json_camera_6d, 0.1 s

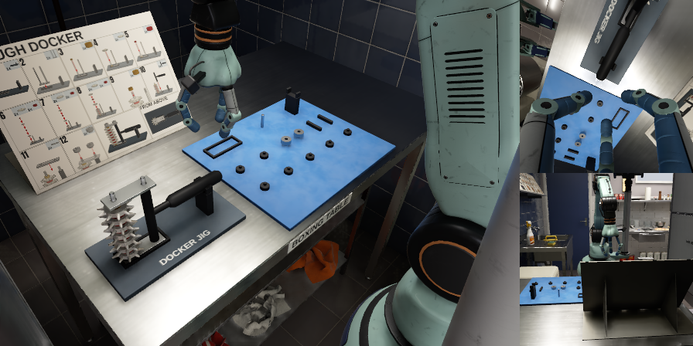R -87 -92 723, -7 79 61, -68 -49 55, 47, tips 0 -31 146, 28 16 147, -27 16 147. Base. Camera 598, 4 -76 -65
{"arm": {"position": [-0.087, -0.092, 0.723], "rotation": [-0.732, 0.372, -0.571, -0.677, -0.489, 0.550], "gripper": 0.047, "thumb": [0.000, -0.031, 0.146], "index": [0.028, 0.016, 0.147], "middle": [-0.027, 0.016, 0.147]}, "base": [0.000, 0.000, 0.000]}

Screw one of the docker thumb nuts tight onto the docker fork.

{"arm": {"position": [-0.055, -0.104, 0.769], "rotation": [-0.359, 0.564, -0.744, -0.932, -0.263, 0.250], "gripper": 0.047, "thumb": [0.000, -0.031, 0.146], "index": [0.027, 0.015, 0.146], "middle": [-0.027, 0.016, 0.146]}, "base": [0.000, 0.000, 0.000]}
